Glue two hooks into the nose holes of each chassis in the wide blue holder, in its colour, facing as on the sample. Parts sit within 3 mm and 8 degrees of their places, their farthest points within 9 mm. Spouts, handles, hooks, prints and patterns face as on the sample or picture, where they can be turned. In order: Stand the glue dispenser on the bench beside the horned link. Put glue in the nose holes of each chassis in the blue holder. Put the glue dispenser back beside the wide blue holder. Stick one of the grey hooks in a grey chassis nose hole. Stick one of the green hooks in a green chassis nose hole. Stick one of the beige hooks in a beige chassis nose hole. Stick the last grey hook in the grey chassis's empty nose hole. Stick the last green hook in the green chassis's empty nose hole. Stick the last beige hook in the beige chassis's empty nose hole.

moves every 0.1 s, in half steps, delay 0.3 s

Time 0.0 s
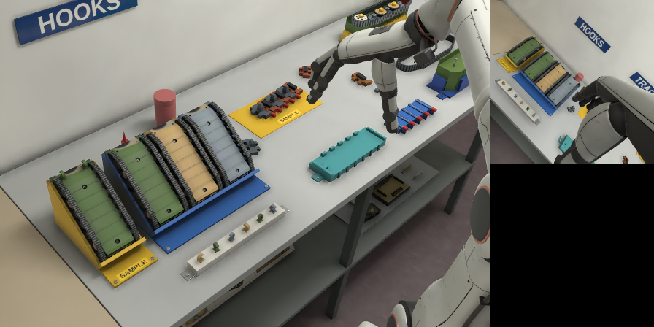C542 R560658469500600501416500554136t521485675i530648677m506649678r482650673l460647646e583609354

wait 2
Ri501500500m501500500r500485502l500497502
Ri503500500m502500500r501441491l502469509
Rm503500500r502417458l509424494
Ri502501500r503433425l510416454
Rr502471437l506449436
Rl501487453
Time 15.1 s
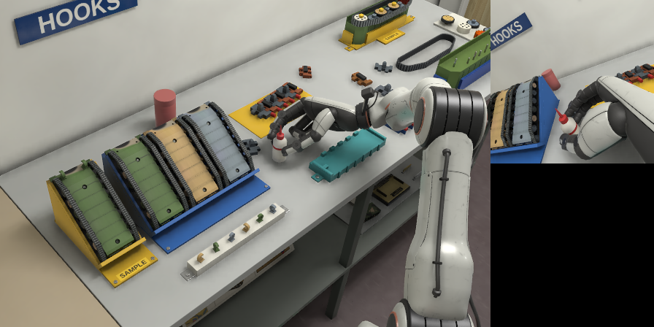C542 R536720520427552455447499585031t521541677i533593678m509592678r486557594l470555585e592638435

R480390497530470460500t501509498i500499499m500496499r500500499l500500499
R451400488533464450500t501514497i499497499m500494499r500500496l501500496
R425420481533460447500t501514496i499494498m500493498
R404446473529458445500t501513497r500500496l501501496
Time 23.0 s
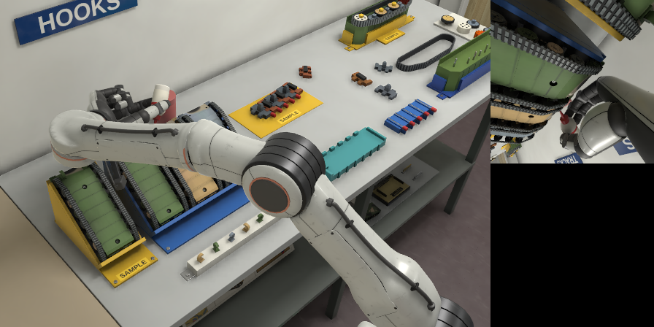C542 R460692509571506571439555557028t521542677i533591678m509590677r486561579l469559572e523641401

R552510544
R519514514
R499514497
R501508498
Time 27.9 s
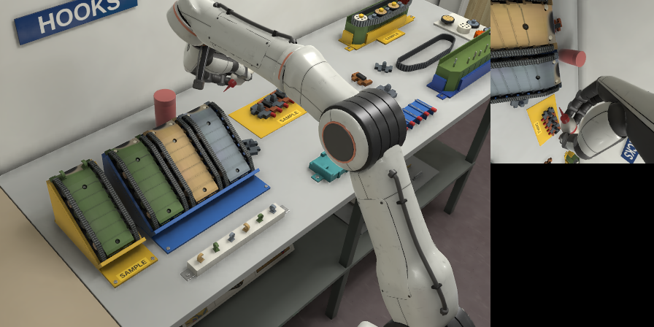C542 R508683529566568532429542557027t522542677i534591677m509590678r486561579l469559572e553626413

R560518495462522557500
R558520494464522558500
R561526493464522558500t500512497
R560530490466524559500
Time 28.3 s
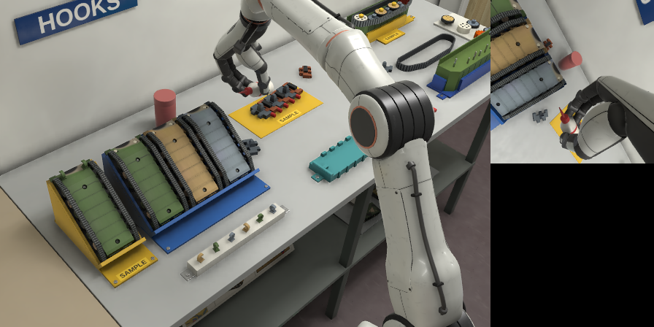C542 R518688526535594499423529557027t522542677i534591677m509590678r486561579l469559572e565625418

R559534489466524559500
R551540490469526556500
R547550489468528558500
R540556489467528557500
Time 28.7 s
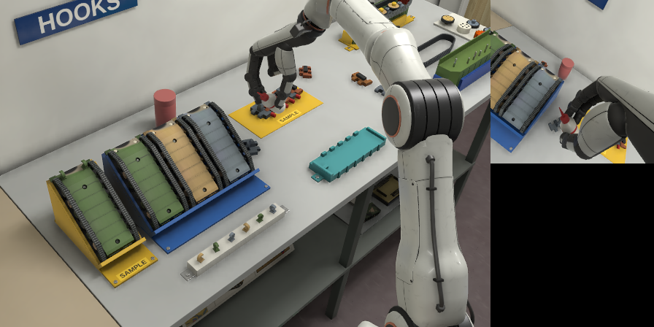C542 R528694523491596473424511564027t522542677i534591677m509590677r486561579l469559572e578626422

R531566491469528554500
R518578490472528549500
R507584488476524539500
R499574490485514524500
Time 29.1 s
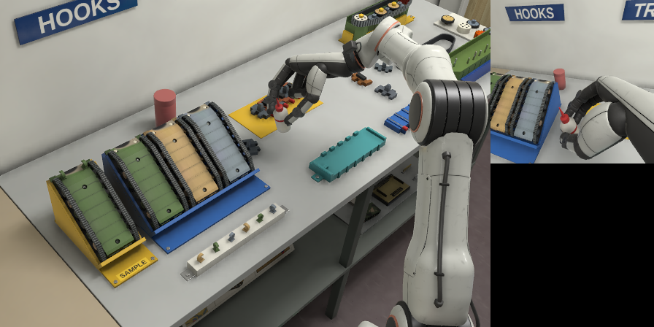C542 R534703521452578460434498575027t522542677i534591677m509590677r486561579l469559572e586629426

R497554493
R496532495
R498520496
R499508497
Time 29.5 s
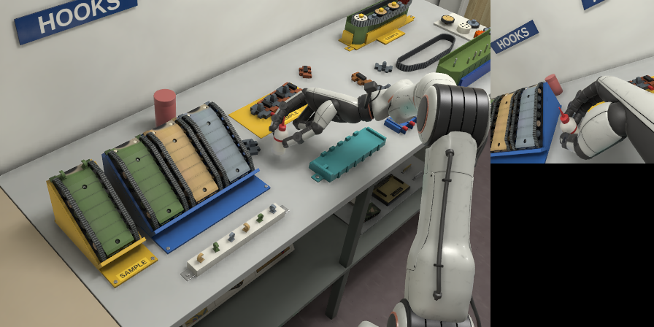C542 R535719520425552458448494585027t522542677i534591677m509590677r486561579l469559572e592637435

hold
hold
Rt499506499i500498500m500496499
Rt500499500i499500500m500499500
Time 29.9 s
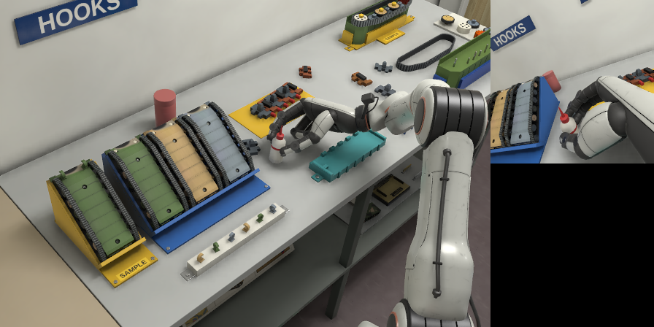C542 R535723520426553459448494585027t522542677i534592678m509590677r486561579l469559572e592638436

Ri500501500m500501500
Rt500499500i500502500m500502500
Rt500499500i500503500m500502500
R499500497t500497500i500503500m500503500
Rt499491500i500508500m500508500r500497504l501498504
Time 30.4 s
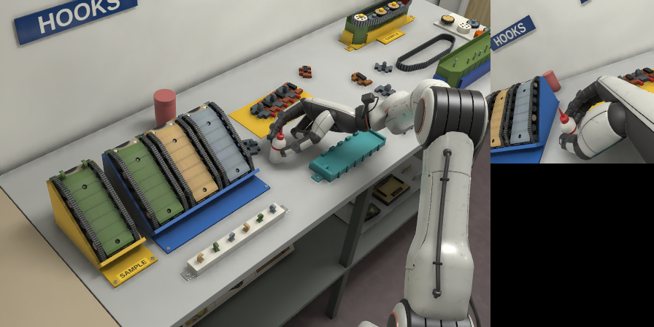C542 R535723520426553459448494585031t523540677i534593678m510592678r486561579l469559572e592638435

Ri500506500r500496505l500498504
Rt499495500m499505500r500497508l501497508
Rr500499505
Rl501500504
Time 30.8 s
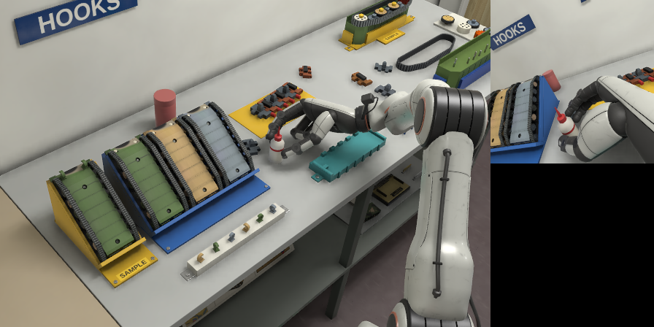C542 R535724520426553458448494585043t522534677i534599678m510598678r486559582l469558575e592638436

Rr500500503l501500503
hold
Rr500500503l500500502
R499496497504498490500r500500503l500500502
R497490498511496479500r500500503
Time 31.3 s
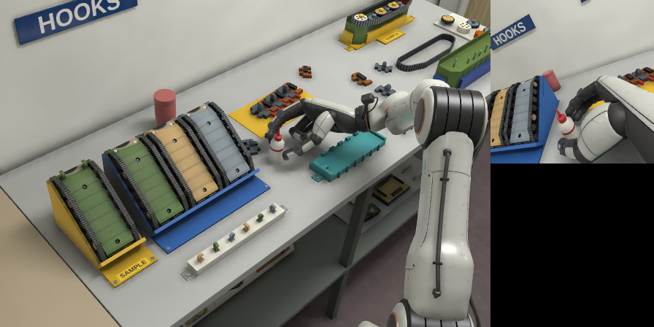C542 R535723520426553458448494585049t521531677i534601678m509601678r486557590l470556582e592638435

R492486497521494466500
R490486494528490456500
R486484492531488451500
R486484492532490452500
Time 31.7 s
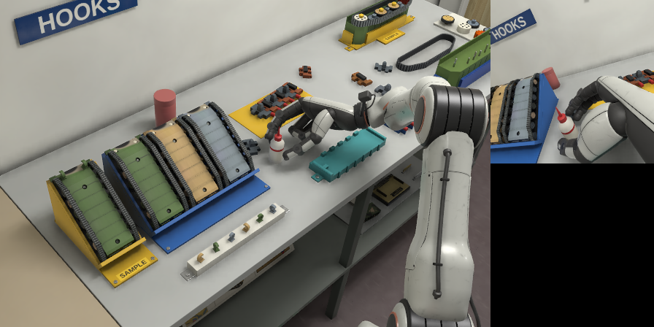C542 R535723520431560459447495584049t521531677i534601678m509601678r486557593l470556585e591636433

R488488493534490453500
R486490492534488453500
R485492490536488454500
R486494489536488457500
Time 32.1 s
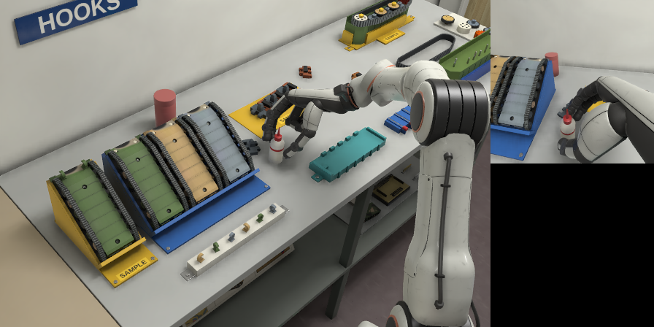C542 R534722519462589474439497579049t521531677i534601678m509601678r486557594l470556585e582623419

R489494488535488458500
R490496489529490464500
R494498491522492476500
R496498495510496487500
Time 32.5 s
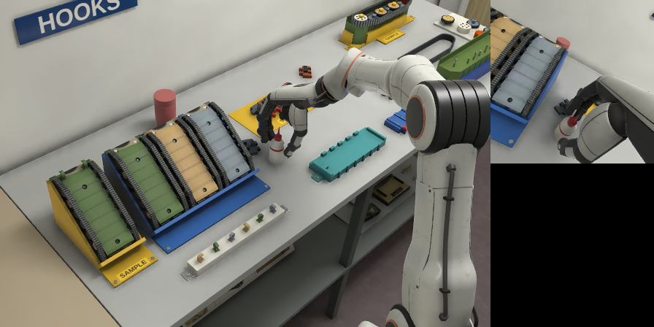C542 R533722519495600497432499573049t521531677i534601678m509601678r486557594l470556585e577616406

hold
R501498498500500500500
hold
hold
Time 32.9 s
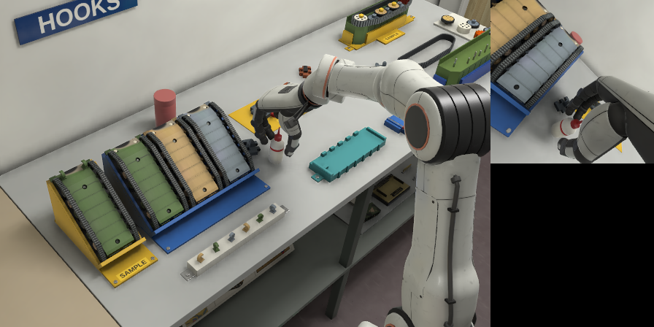C542 R532721518511599510429500570049t521531677i534601678m509601678r486557594l470556585e576615402

R499498497t500506500i500496500m500495500
R498498496503500499500
Rt500506500i500496500m500495500
R498496496t500505500i500496500m500495500
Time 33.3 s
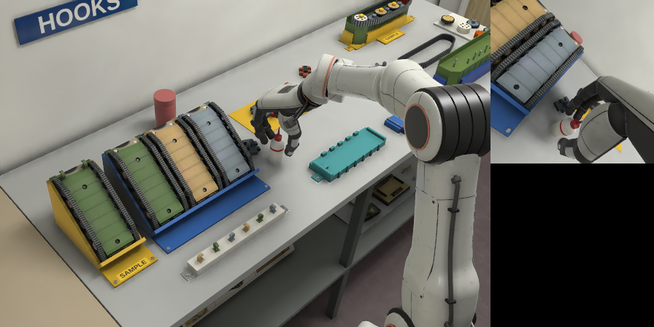C542 R532721518510599510429500570049t521531677i534601678m509601678r486557594l470556585e576615402

R499484497t500505500i500496500m500495500
R498468499t500505500i500496500m500495500
R493442500495502504500t500505500i500496500m500495500
R485420502492504509500t500505500i500496500m500495500
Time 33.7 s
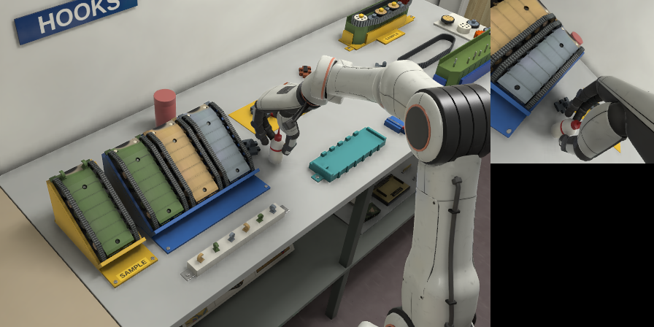C542 R532721518511599511429500570034t521539677i534595678m509593678r486557594l470556585e576614401

R475404506488504511500t500505500i500496500m500495500
R466400505484506514500t500505500i500496500m500495500
R453406504482508517500t500505500i500496500m500495500
R439416500485510517500t500505500i500495500m500495500
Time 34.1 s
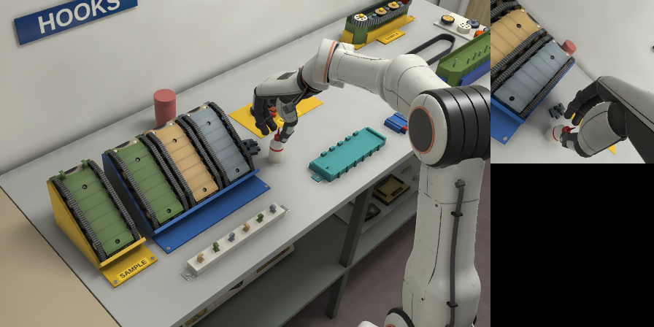C542 R529707518506600507430499571022t522546677i534590678m509587678r486557594l470556585e576613399

R422430496489512514500t500506500i500495500m500495500
R411448492491512511500t500506500i500495500m500495500
R403466489494514510500t499506500i500495500m500495500
R400476487496514507500t499505500i500495500m500495500
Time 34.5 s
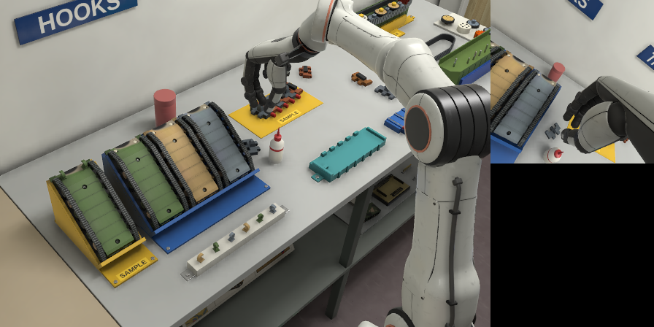C542 R517688518495600496435500576009t522552677i534584678m509580678r486557594l470556585e574615401

R396484485497514505500i500495500
R395486486500514504500i500495500
R396488485500516504500t500504499i499499500m500498499
R398488486500516504500t501505498i499499499r500500499l501500499
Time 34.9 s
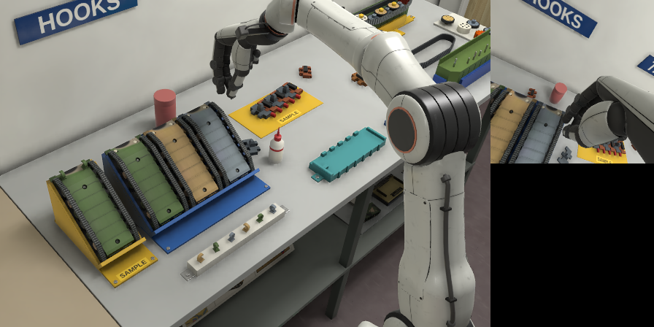C542 R496681516489599491443501582000t521558677i534578678m509574678r486557594l470556585e567617404

R398490486500516504500t501505498i499499499m500497498r500500498l501500498
R397496483501516503500m500498499r500500496l501500496
R398512481503522499500i500499500r500500496
R403532482506528494500m500498499r500501496l500501497
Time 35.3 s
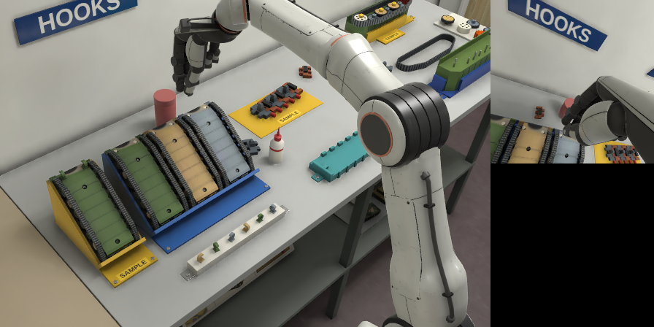C542 R472679513486599491453501588000t521560677i533575678m509574678r486557593l470556584e558621407

R418560480507534485500l500501497
R434582480507538478500r499501498
R456596484507538474500
R471600486505536473500
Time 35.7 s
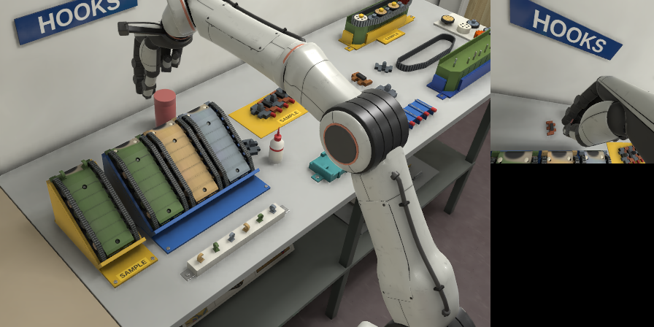C542 R451684510487599496470500595000t522560677i533575678m509574678r486558588l470556580e543629409

R482592491501530475500r500501499
R488580493499524478500
R492572495500520481500
R498558496500512488500
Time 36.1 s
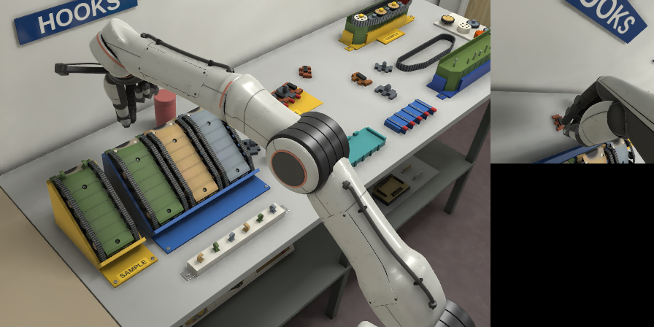C542 R442704507505600500498500600000t522560677i533575678m509574678r486558587l470557578e526646413

R502544497500506493500
R504526498
R502518497498500499500
hold
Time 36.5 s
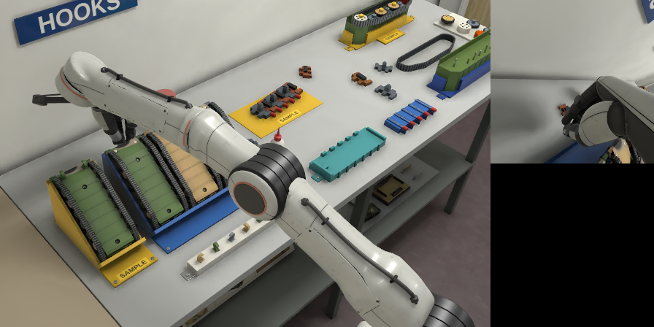C542 R441718506516599499511500599000t522560677i533575678m509574678r486559586l470557578e517660415

hold
hold
R503498499
hold
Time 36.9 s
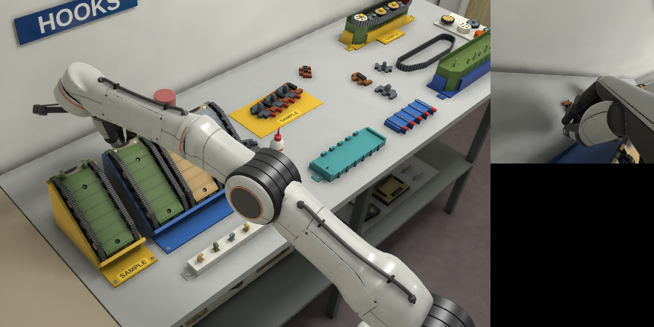C542 R441721506517599498511500599000t522560677i533575678m509574678r486559586l470557578e517661415

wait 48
R502478501
R503456502501498503500t500498500i500504500m500503500r500500501l500500501
R508432505501490510500t500485501i501513501m500516501r500500503l500500502
R515416507500482519500t501481500i502522500m500522500l500500504
R523404512500476523500t500475500i500517500m500518499r500500503l500500502
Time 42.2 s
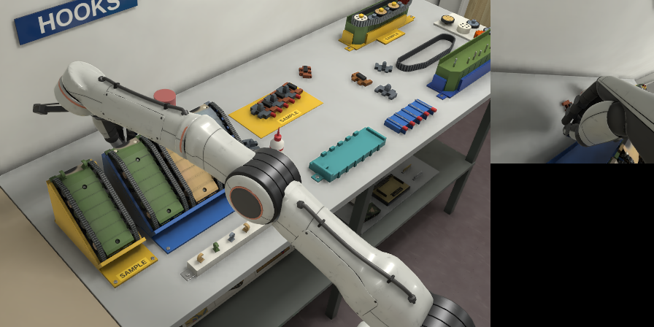C542 R441720506517599498511500599000t522560677i533575678m509574678r486559586l470557578e517661415

R531402515500474526500i499513500m500513500r500500503l500500502
R552414516499472525500t499491500i499506500m500507500r500500503l501500502
R575430516498468522500r500499502
R594454516498470515500r500499502l501499501
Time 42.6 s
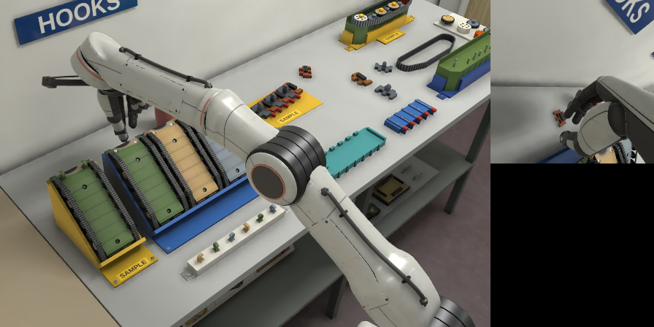C542 R444701508504600500496500600038t522537677i534597678m509596677r486559590l469557582e531639412

R602472514497474508500l500499501
R603488512498476503500
R604494511499478502500
R607498510500480500500
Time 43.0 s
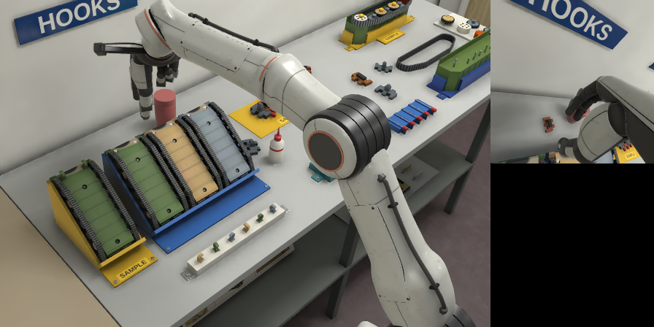C542 R459689511492600498474500597048t521531677i534601678m509601678r486558593l470556584e551624407

R605498509501480498500
R605498509501478498500
R604498511499478497500
R604500511499478497500
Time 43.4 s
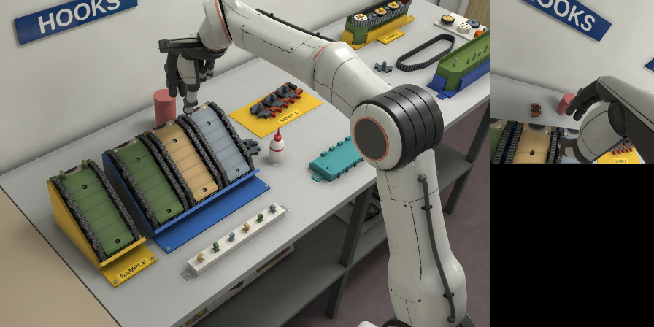C542 R481688514491600497458499591048t521531677i534601678m509601678r486557593l469555584e563617402

R603502508501478498500
R605508506502478497500
R601514504504480493500
R589530501507482488500
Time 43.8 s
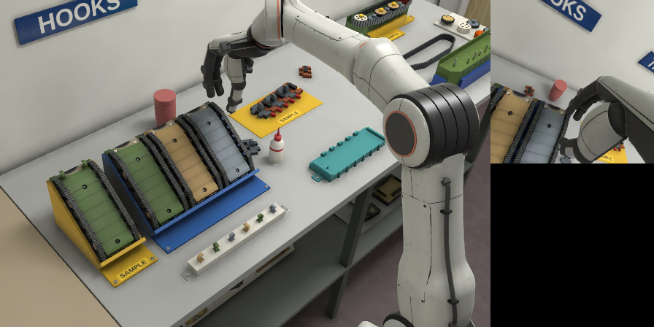C542 R504688516493600496443499582048t521531677i534601678m509601678r486557593l469555584e572614400

R578542497510486485500
R558540494511490486500
R538530496509494489500
R519516496504496493500
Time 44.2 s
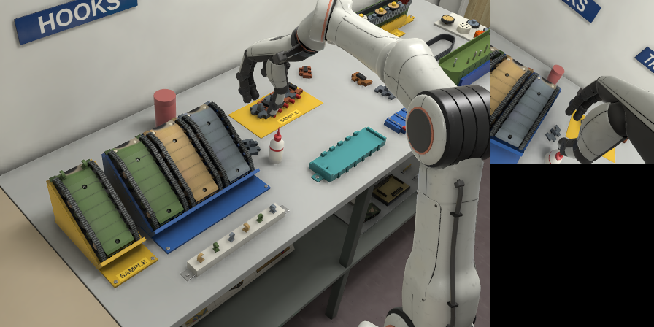C542 R522692518498600500433499574048t521531677i534601678m509601678r486557593l469555584e576613399

R507508497
R501500498501500498500
hold
hold
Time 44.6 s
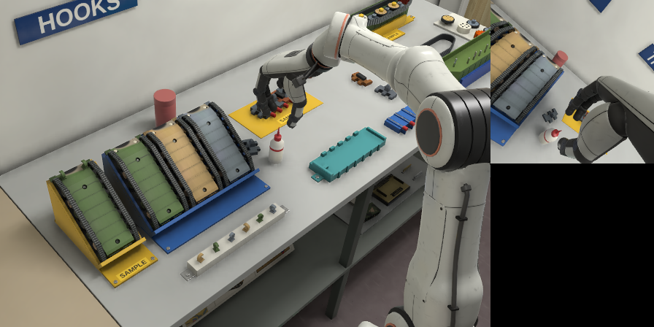C542 R532699517505600506429499570048t521531677i534601678m509601678r486557593l469555584e578612396

hold
hold
hold
R499500497
hold
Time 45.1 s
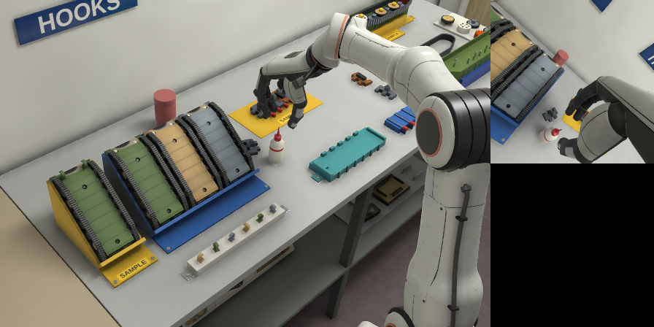C542 R532699517506600507429500570048t521531677i534601678m509601678r486557593l469555584e578612396

R499498497
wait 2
R501518498501500498500
R501538498503500495500
R499558497506500494500
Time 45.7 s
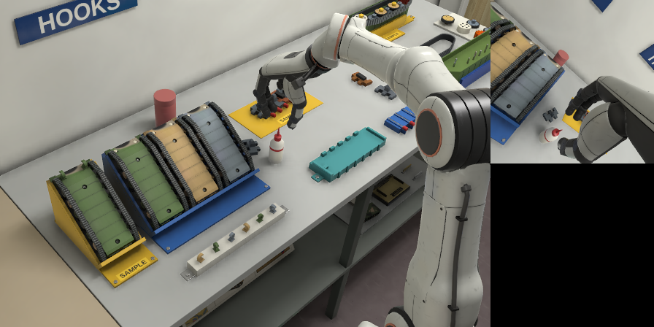C542 R532699517506600507429500570048t521531677i534601678m509601678r486557593l469555584e578612396

R498566499508500495500
R499568497505500496500
R499560497504500498500
R499544497
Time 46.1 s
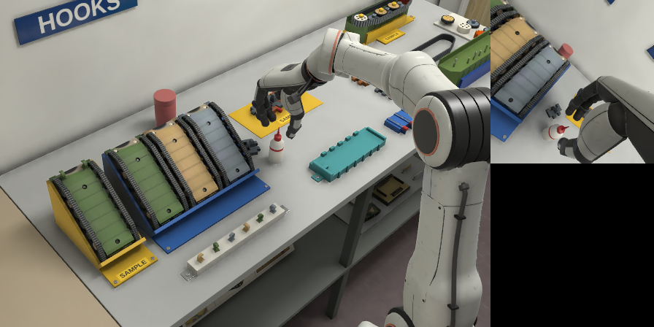C542 R532709517509599509429500570048t521531677i534601678m509601678r486557593l469555584e577613397

R499528497
R501512498
hold
hold
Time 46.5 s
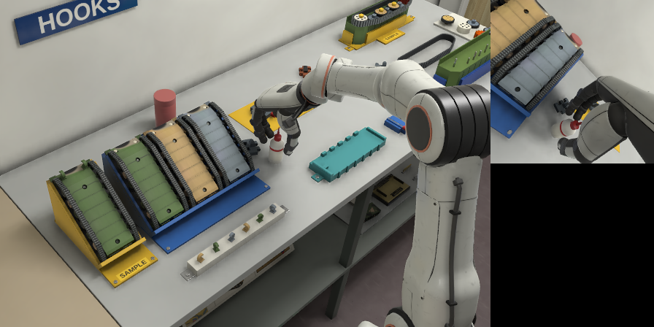C542 R532721518511599511429500570048t521531677i534601678m509601678r486557593l469555584e576614400

hold
Rt500506500i500495500m500495500
hold
Rt500506500i500495500m500495500
Rt500505500i500495500m500495500
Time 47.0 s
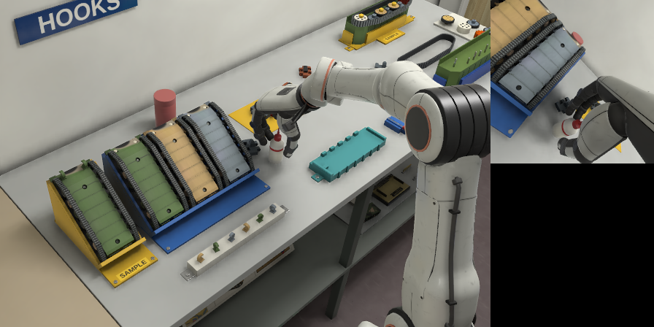C542 R532722518510599511429499570048t521532677i534601678m509601678r486557593l469555584e576614401

Rt500505500i500495500m500495500
Rt500505500i500495500m500495500
Rt500505500i500495500m500495500
Rt500501500i500499500m500499500
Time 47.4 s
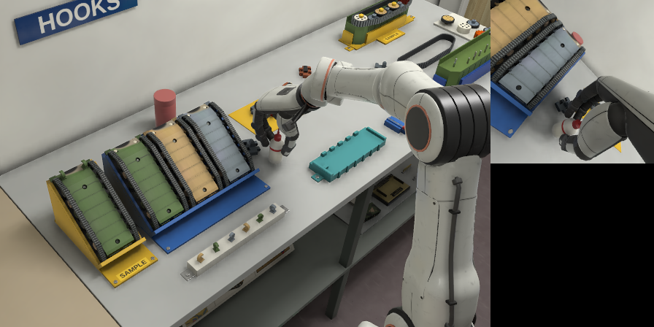C542 R532722518510599511429499570031t522540677i534593678m509593678r486557593l469555584e576614401

Rt500506498i500498499m500498499r500500499
Rt501511497i499496498m500496498r500500496l501501496
Rt501514496i499494498m500494497
Rt501512497r500500496l501501496
Rt500512497i499493499r500500496l501501497
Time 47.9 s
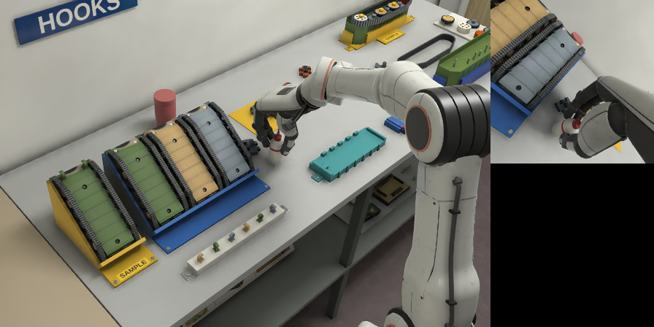C542 R532722518510599511429499570027t522542677i534591678m509591678r486557593l469556584e576614401

Rr500500496l501501497
Rr500501496l500501497
Rr500501496l500501497
hold
